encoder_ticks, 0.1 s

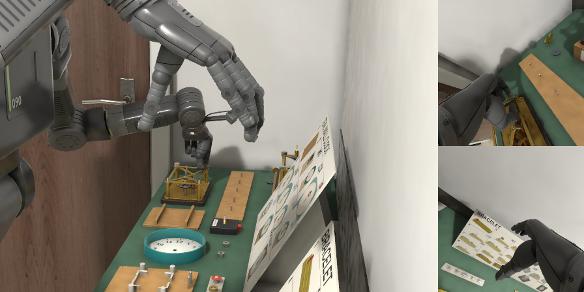R joints 77 69 -37 109 -104 99 -149, 428 -370 435, 0 0 -100, 100 0 0, 96, tips 15 -12 123, 21 106 124, 4 106 125, -13 107 122, -28 104 102. L joints -11 39 23 102 5 -93 73, 289 601 55, 0 0 -100, -4 -100 0, 9, tips 18 -30 106, 18 -66 108, 7 -44 72, -10 -41 63, -22 -39 58. Torso joints 387. Base. Camera 539 -1077 621, -12 95 -28, 99 13 2
2921,2833,1626,3290,868,3179,357,96,15,-12,123,21,106,124,4,106,125,-13,107,122,-28,104,102,1921,2488,2307,3212,2104,986,2879,9,18,-30,106,18,-66,108,7,-44,72,-10,-41,63,-22,-39,58,387,0,0,2048

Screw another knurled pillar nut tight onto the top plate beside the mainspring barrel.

2920,2833,1626,3289,868,3178,356,96,15,-12,123,21,106,124,4,106,125,-13,107,122,-28,104,102,1953,2488,2281,3200,2095,978,2884,8,18,-30,107,18,-63,108,7,-44,73,-10,-41,64,-21,-39,58,387,0,0,2048
